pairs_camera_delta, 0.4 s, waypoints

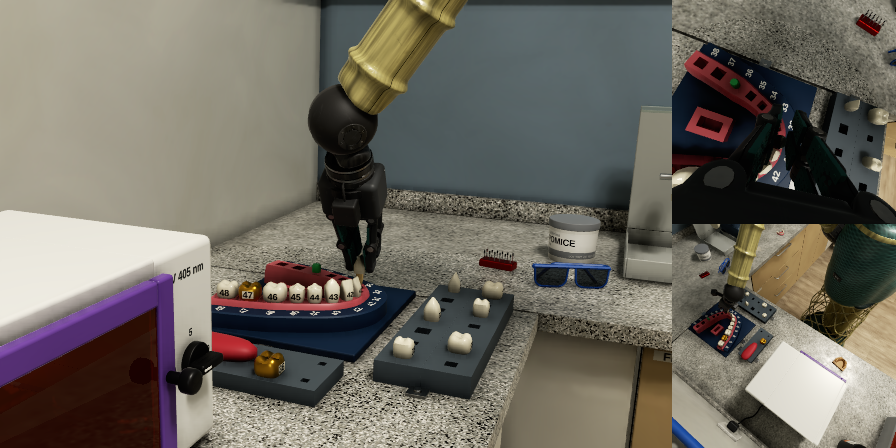R 39 39 1070, 13 73 67, 95 9 -29, 16. Base. Camera 380, 2 -97 -23

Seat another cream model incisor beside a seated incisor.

position x=-1 y=+22 z=+4 grip=-15 | base forward=+0 left=+0 turn_left=+0.0
